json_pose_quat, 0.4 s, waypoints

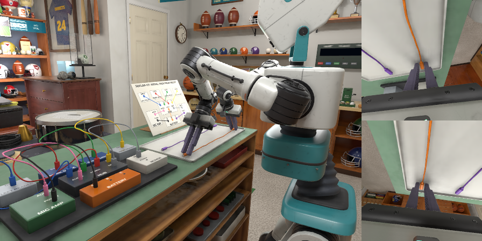R 417 -386 21, -2 -59 -81, 100 -3 0, 16. L 434 93 21, 6 59 -81, -100 9 0, 16. Base. Camera -64 900 380, 53 -81 -23, -83 -55 1
{"right": {"position": [0.417, -0.386, 0.021], "rotation": [0.215, 0.682, 0.663, -0.224], "gripper": 0.016}, "left": {"position": [0.434, 0.093, 0.021], "rotation": [0.229, -0.640, 0.703, 0.209], "gripper": 0.016}, "base": [0.000, 0.000, 0.000]}

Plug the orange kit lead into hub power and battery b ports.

{"right": {"position": [0.417, -0.386, 0.018], "rotation": [0.214, 0.682, 0.663, -0.223], "gripper": 0.000}, "left": {"position": [0.434, 0.093, 0.019], "rotation": [0.227, -0.641, 0.704, 0.205], "gripper": 0.000}, "base": [-0.001, 0.000, -0.001]}
